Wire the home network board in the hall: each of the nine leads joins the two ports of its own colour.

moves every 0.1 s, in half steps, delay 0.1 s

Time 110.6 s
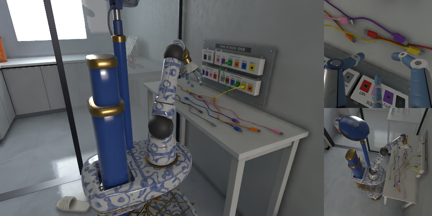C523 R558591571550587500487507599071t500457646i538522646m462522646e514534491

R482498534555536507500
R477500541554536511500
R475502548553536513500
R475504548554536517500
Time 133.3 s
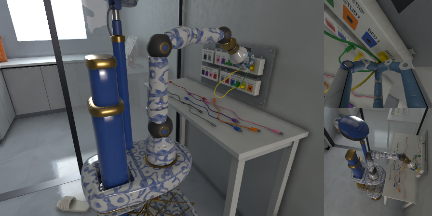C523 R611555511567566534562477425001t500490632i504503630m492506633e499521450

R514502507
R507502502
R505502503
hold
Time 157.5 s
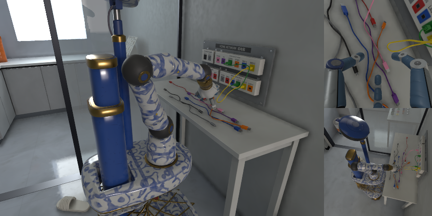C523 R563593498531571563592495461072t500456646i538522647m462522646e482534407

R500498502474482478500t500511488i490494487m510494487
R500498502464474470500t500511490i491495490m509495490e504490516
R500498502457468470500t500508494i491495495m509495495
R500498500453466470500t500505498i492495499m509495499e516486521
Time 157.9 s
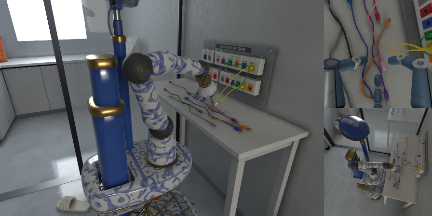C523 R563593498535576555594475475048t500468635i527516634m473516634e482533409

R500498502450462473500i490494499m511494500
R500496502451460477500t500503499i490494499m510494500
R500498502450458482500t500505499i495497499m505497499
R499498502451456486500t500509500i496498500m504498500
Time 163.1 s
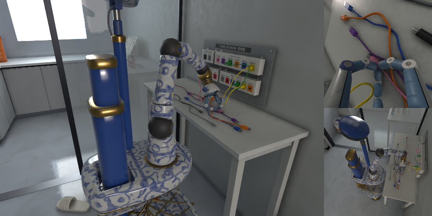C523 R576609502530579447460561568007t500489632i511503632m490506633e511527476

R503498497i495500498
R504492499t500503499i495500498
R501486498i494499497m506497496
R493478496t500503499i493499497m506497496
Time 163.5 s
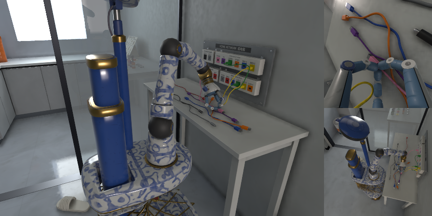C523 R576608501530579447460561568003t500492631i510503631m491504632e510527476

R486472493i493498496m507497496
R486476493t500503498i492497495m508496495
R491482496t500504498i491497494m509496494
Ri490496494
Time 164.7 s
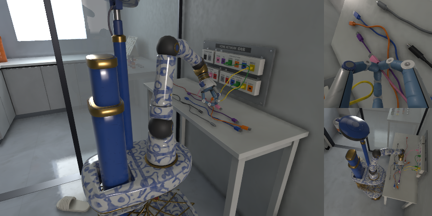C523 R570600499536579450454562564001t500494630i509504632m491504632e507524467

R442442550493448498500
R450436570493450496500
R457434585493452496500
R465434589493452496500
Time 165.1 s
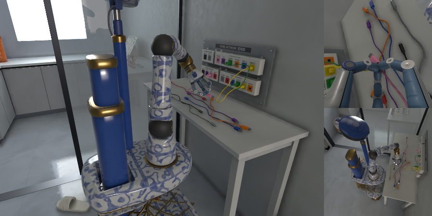C523 R559588511554576463436565540001t500494630i509504632m491504632e502522458

R474438593492452494500
R483440597494450493500
R496444600495450495500
R511446600494450493500
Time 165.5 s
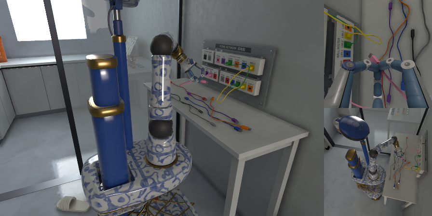C523 R554574532567572482429569512001t500494630i509504632m491504632e501522462

R527448598496448491500
R536448594499448488500
R545450590500448485500
R553454586502450483500
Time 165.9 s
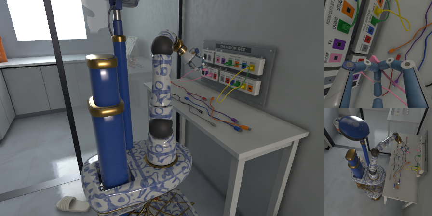C523 R559563553574567506434573484001t500494630i509504632m491504632e501524468

R557462572502458485500
R558472558501470489500
R547484540502482493500
R535494524
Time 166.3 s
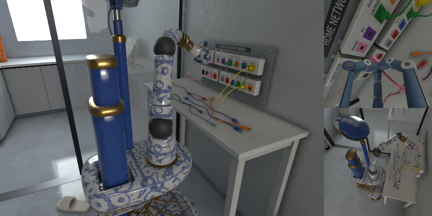C523 R570556568575561525447578468001t500494630i509504632m491504632e504525472

R521498509
R511500503502498500500
hold
hold
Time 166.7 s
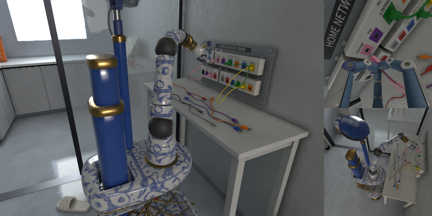C523 R574555570575560528448579467001t500494630i509504632m491504632e505526474

hold
R509500504500502498500
R516500506500504498500
R519500510500504498500
R517498508500504498500
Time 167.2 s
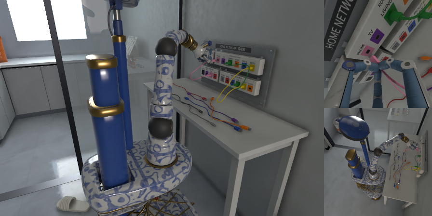C523 R576555571576560527449580468001t500494630i509504632m491504632e506526476

R517500508
R516500506
R511500503
R509500502
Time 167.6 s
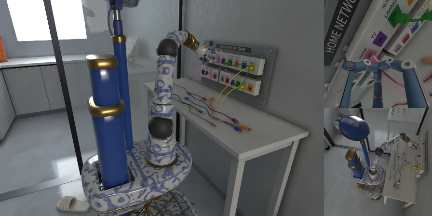C523 R579555573576559526449580469001t500494630i509504632m491504632e507528479

hold
hold
hold
hold
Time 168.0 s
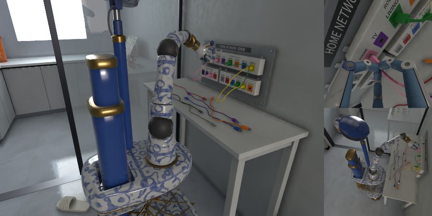C523 R580555573576559526449580469001t500494630i509504632m491504632e507528480

R509500502
R513500503e498502509
R516502504
R516502504
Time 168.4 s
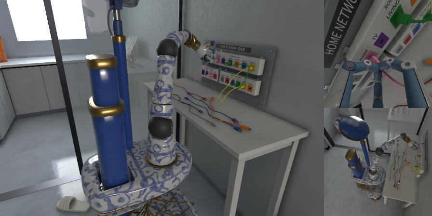C523 R581555573576559526449580468001t500495630i510505632m491505632e507528480

R519502503
R520502505
R520504505
R520504505
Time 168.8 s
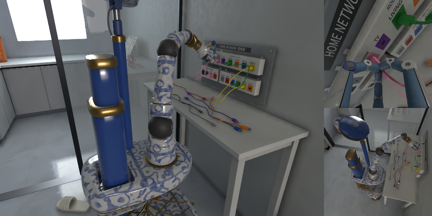C523 R582555574576559526449580469002t500495629i510505632m492506632e507528481

R524506504
R526508506
hold
R522506505
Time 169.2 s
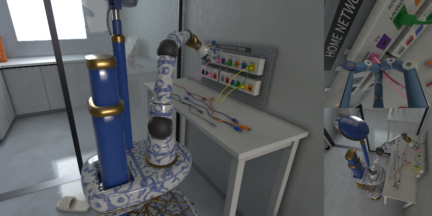C523 R582555574576559526449580468002t500496628i510506631m491507631e508529482

R515506500
R506504499
R506504499
hold
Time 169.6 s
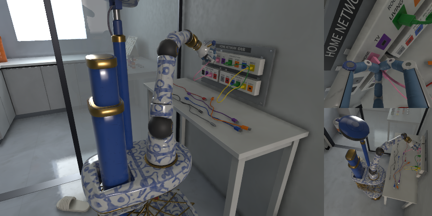C523 R582555574576559526449580469002t500495629i510505632m491506632e507528481

hold
R506504499t500501501i491495495m509494495
Rt500488510i504503506m495502506
R504504499t500469516i521513513m478512513
R501502498t500465515i527517513m472516513
R492500492500502502500t500460513i525515509m473515509
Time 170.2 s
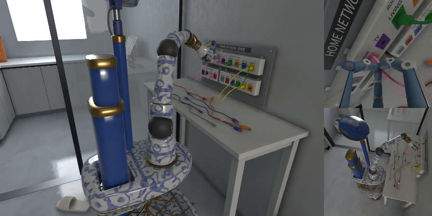C523 R581555574577559526449580469011t500491633i514508638m487508637e507528481

R472490480508504506500t500483503i513508503m486508503
R450480459527514516500t500491500i505503500
R437480439544524526500t500500499
R439482429554532534500t500501500
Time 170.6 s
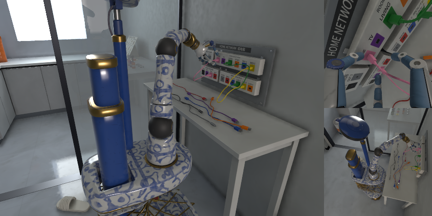C523 R576554569575561527443579478072t500455646i537522646m462522646e505526474

R448488426558538541500
R460496423556544542500
R471502419551550541500
R485510415547556540500
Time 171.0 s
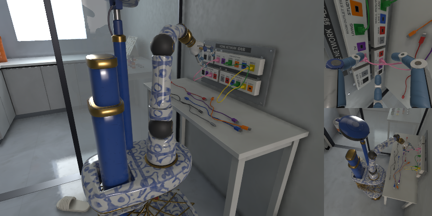C523 R565551554566566535425561526072t500456646i537522646m462522646e501521454

R494516411544562536500
R504520408541568531500
R510524409537570526500
R516528409534570522500
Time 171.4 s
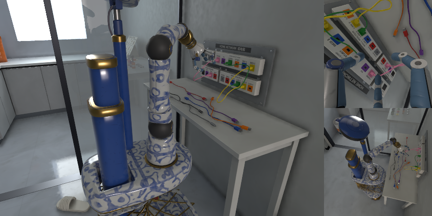C523 R563554535563572530437525573072t500456646i537522646m462522646e498522440

R520530408532570519500e489506464
R523532410531572517500
R525532411532572513500
R528532413533572510500
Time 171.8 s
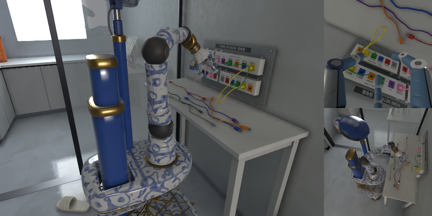C523 R567561515564575515481496598072t500456646i537522646m462522646e495523431

R530534414533572508500
R530536416534574504500
R531534418535574501500
R533534419537574499500
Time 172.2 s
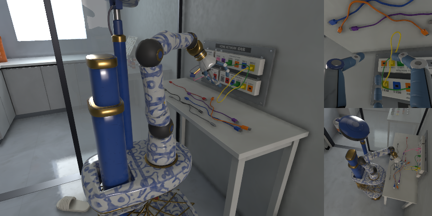C523 R574568496564577500534472590072t500456646i537522646m462522646e490524427

R536536423536572497500
R537538427537572493500e490500509
R538538429539572490500
R537538427540572488500
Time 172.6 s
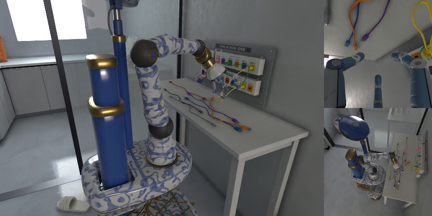C523 R581576479562577487572451550072t500456646i537522646m462522646e486525428

R535536427541572483500
R530534424542570479500
R526532423544568477500
R521530418546568476500
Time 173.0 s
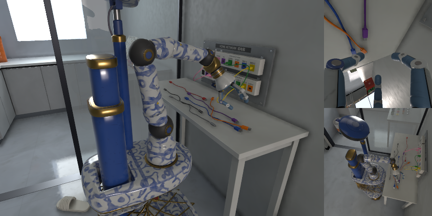C523 R589584463561576477576436491072t500456646i537522646m462522646e483524432

R515528420545564474500
R511526427541556473500
R507526438535546477500e487502505
R506526457525532483500
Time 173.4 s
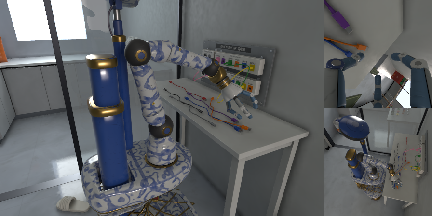C523 R593590446563573473548436440072t500456646i537522646m462522646e479525435

R504524474514518490500
R501516489507508494500
R501508496
hold
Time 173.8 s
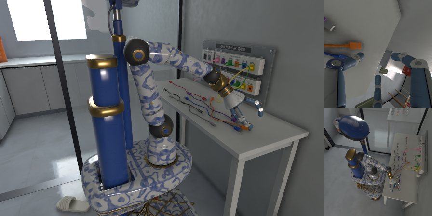C523 R594595440565571471531441425072t500456646i537522646m462522646e479525436

hold
hold
Re503502489
Re507504471
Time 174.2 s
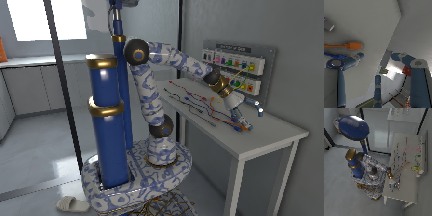C523 R594596440565570471531441425072t500456646i537522646m462522646e479525436

Re513506460
Re515506455
Re519508452
Re520510450
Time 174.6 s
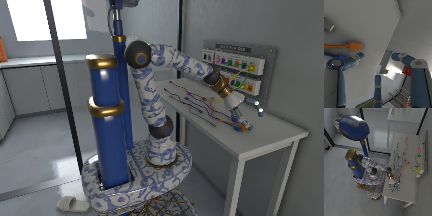C523 R594595440565570471531441425072t500456646i537522646m462522646e481526429

Re522514447
Re526516446
R500500500e525516452
R500508500e518508475
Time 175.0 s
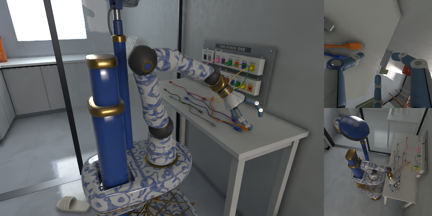C523 R594595439565571471531441425072t500456646i537522646m462522646e486528417

R498518500e509500496
R498526500
R498526500
R498518500
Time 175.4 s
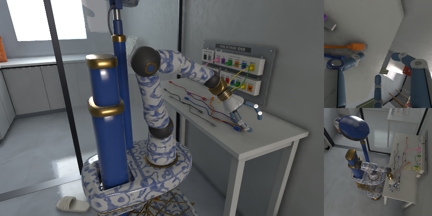C523 R593600439565570471531441425072t500456646i537522646m462522646e488529415

R496510501
R485504500
R475500500
R465500501
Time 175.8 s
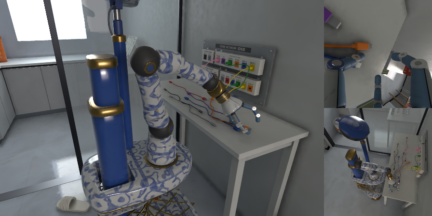C523 R591602440565570471531441425071t500457646i537522646m462522646e488529415

R463500501e479518472
R473500501e491516473
R490500501500502502500e501510481
R502494500e506504492
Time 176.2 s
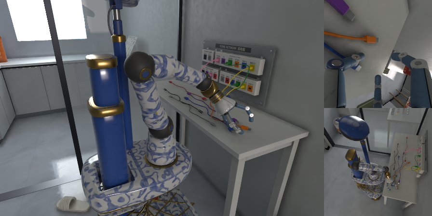C523 R585602440565570471531441425071t500457646i537522646m462522646e484532409

R508486500
R506474500
R502466500
R500468498
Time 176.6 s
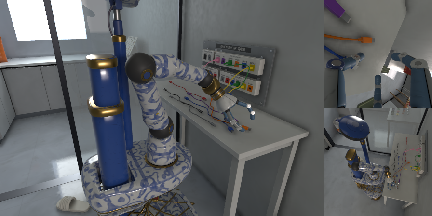C523 R586598440564571471531442425071t500456646i537522646m462522646e484533408

R500474500
R500482502
R502488500
hold
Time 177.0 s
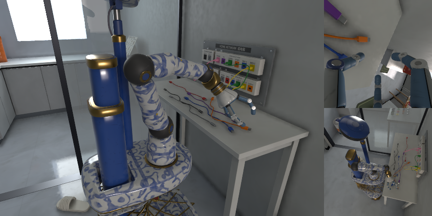C523 R586593440564571471531442425071t500456646i537522646m462522646e483534407

hold
hold
R490500517510506499500t500504495i497498495m503498495
R481502538520514499500t500508491i492495489m508495489e507496502
R481512563531524500500t500511488i490494488m510494487e520484522
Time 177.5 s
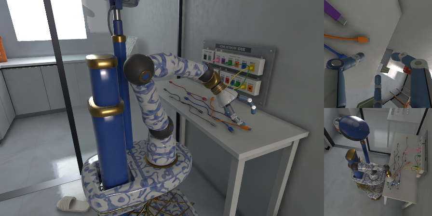C523 R585592441564572472529444423070t500457646i537521645m463522646e483534407

R486524576537532501500t500512491i490494492m510494491e527474541
R493524564532526502500i491494496m510495496
R500518541523516500500i492495499m509495499
R503510520515510500500t500502499i490494499m510494499
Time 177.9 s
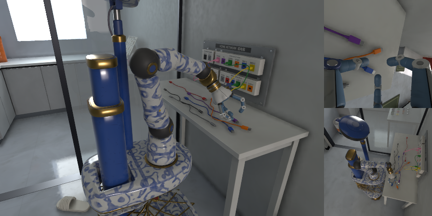C523 R582596455559578477513463408042t500471634i525514634m475514633e488530414

R502504510t500502499i491495499m509494499
R502500501502500500500t500505499i495497499m505497499
Rt500509500i496498500m504498500
Rt500503500i499500500m501500500
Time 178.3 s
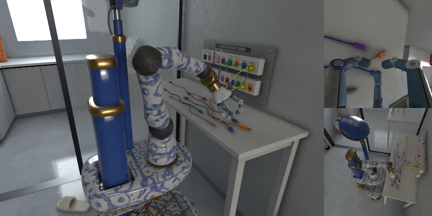C523 R582598458558579479508469405024t500475633i515508632m485508632e489528416

R500500500t500504498i492496496m508496496
Rt500502500i499499500m501499500
Rt500505501
Rt500504501
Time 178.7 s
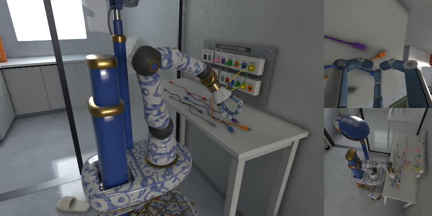C523 R582598458558579480509469405013t500480632i510506631m490506631e489529416

R502502500t500502500i501500501m499500501
R509508496i501501500m499501500
R519516493t500499500i502501500m498501500
R526524489i503502500m497502500
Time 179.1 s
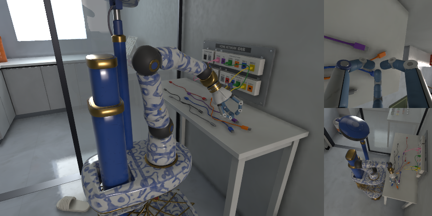C523 R583599457558579480509469405014t500484633i512507632m488507632e489528416

R532530488500498500500t500499500
R528528489
R521524493
R513522495
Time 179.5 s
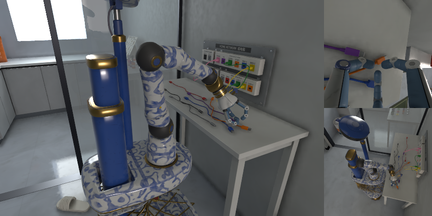C523 R589604455558579480509469405019t500483633i515508632m485508632e492526422

R508522498
R507518496
R509514494
hold
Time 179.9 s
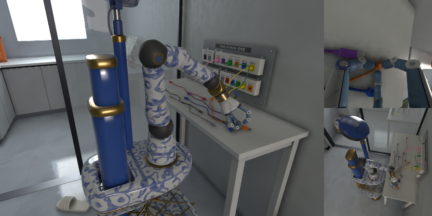C523 R592609454558579480509469405018t500483632i515509633m486509632e494525426

R501504498
R501504498m497499501
hold
Rt500499501m496499502
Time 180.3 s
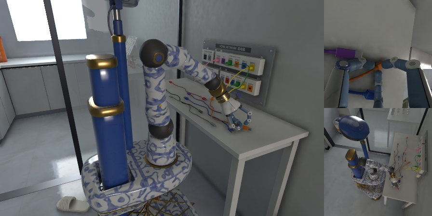C523 R592609454558579480510469405018t500483632i515509633m487509632e494524426

hold
R501504498500500500500t500500501m498499501
R501506498t500505500i496498500m504497500
R502508500e506500500
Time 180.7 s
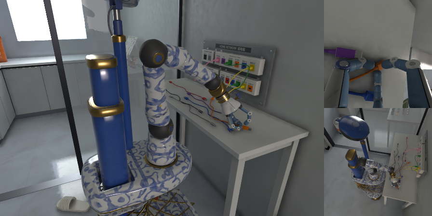C523 R592609454558579481510470405019t500483632i515509633m485509633e494524426

R502510500t500505500i496498500
R503510497t500504501i496498500m504497500
R503510497t500504501i496498500m503496500
Rt500499501i499500500m499499500
